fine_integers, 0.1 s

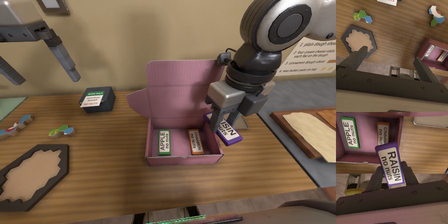R 274 -167 975, -6 -2 -100, 24 -97 1, 44. L 369 237 1081, 0 0 -100, 0 -100 0, 110. Base. Head -6 48. Camera 118 -8 1213, 66 -7 -74, -11 -99 0
27374,-16692,97529,31003,3791,-922,4363,36944,23719,108070,-31400,-8,18,11000,0,0,0,-1060,8385

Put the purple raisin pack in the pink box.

28790,-11732,96030,31276,1760,-643,4134,36945,23722,108113,-31412,-4,13,11000,6,2,3,-1069,8380
